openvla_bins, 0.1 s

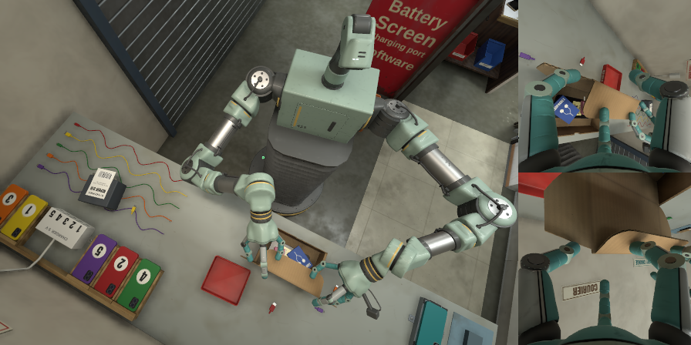R 15 271 712, 6 95 31, 87 11 -48, 81, tips 0 -48 147, 42 24 147, -42 24 147. L 180 350 691, -71 58 41, -44 9 -89, 80, tips 0 48 147, 41 -24 147, -41 -25 146. Base. Camera 1857, 3 -32 -95

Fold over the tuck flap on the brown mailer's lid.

128 128 126 126 115 123 152 128 127 128 128 128 128 128 128 128 128 128 126 118 136 135 149 128 128 128 128 128 128 127 128 128 128 128 128
